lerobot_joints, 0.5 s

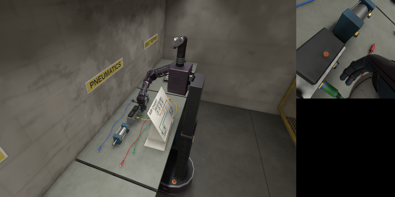R joints 66 5 -121 81 -115 75 1, 392 14 90, 2 31 -95, 2 -95 -31, 32, tips 13 17 105, 20 62 105, 5 62 105, -8 34 55, -18 33 50. Torso joints 933. Base. Camera -197 1148 1132, 34 -75 -56, -91 -41 0
{"j1.pos": 65.6, "j2.pos": 4.5, "j3.pos": -120.6, "j4.pos": 80.9, "j5.pos": -115.1, "j6.pos": 75.3, "j7.pos": 0.5, "grip.pos": 39, "thumb_x.pos": 12.6, "thumb_y.pos": 17.3, "thumb_z.pos": 104.6, "index_x.pos": 20.4, "index_y.pos": 61.6, "index_z.pos": 105.1, "middle_x.pos": 5.0, "middle_y.pos": 61.6, "middle_z.pos": 105.1, "ring_x.pos": -8.2, "ring_y.pos": 34.0, "ring_z.pos": 55.2, "little_x.pos": -17.7, "little_y.pos": 33.2, "little_z.pos": 49.7, "t1.pos": 932.7, "forward.pos": 0.0, "left.pos": 0.0, "turn_left.pos": 0.0}

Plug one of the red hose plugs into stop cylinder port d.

{"j1.pos": 73.5, "j2.pos": 23.0, "j3.pos": -117.8, "j4.pos": 94.6, "j5.pos": -103.1, "j6.pos": 67.5, "j7.pos": 4.2, "grip.pos": 40, "thumb_x.pos": 12.8, "thumb_y.pos": 17.0, "thumb_z.pos": 104.6, "index_x.pos": 20.3, "index_y.pos": 61.3, "index_z.pos": 105.1, "middle_x.pos": 5.0, "middle_y.pos": 61.7, "middle_z.pos": 105.1, "ring_x.pos": -8.3, "ring_y.pos": 34.1, "ring_z.pos": 54.3, "little_x.pos": -17.4, "little_y.pos": 33.2, "little_z.pos": 50.0, "t1.pos": 932.8, "forward.pos": -0.2, "left.pos": 0.0, "turn_left.pos": 0.0}
